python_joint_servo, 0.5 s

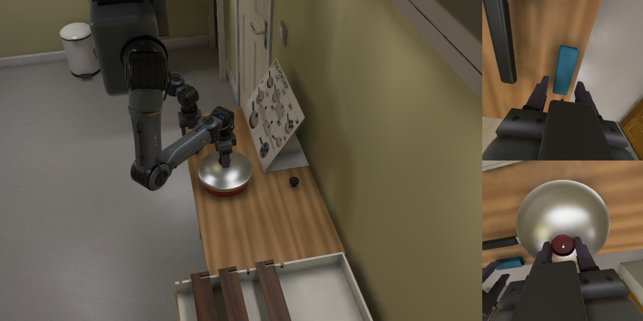R joints -11 9 -40 105 -1 -91 42, 272 -42 113, 0 0 -100, 0 -100 0, 47. L joints -32 24 -21 111 -24 -71 -38, 174 196 49, 0 0 -100, -100 1 0, 53. Torso joints 778. Base. Camera 65 -1380 1428, 14 70 -70, 98 -21 -1
right.servo_j([-0.188, 0.162, -0.704, 1.841, -0.010, -1.592, 0.732])
right.gripper.move(0.047)
left.servo_j([-0.559, 0.416, -0.363, 1.930, -0.412, -1.232, -0.656])
left.gripper.move(0.053)
torso.move(0.778)
base.move(0.000, 0.000, 0.000)

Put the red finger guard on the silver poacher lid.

right.servo_j([-0.187, 0.161, -0.702, 1.828, -0.010, -1.581, 0.730])
right.gripper.move(0.058)
